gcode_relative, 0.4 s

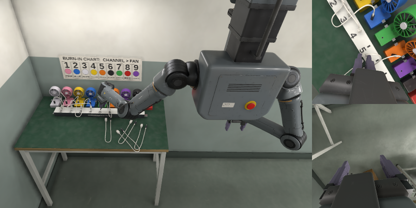R 219 -235 126, 0 0 -100, 0 -100 0, 94. L 460 659 112, 24 29 -93, 73 -69 -3, 15. Base. Camera -762 420 1133, 77 -9 -63, -7 -100 7

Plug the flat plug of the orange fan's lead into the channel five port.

T2 G91 G1 X8.5 Y-8.8 Z-6.0 A2.9 B-2.2 C14.0 S0.0
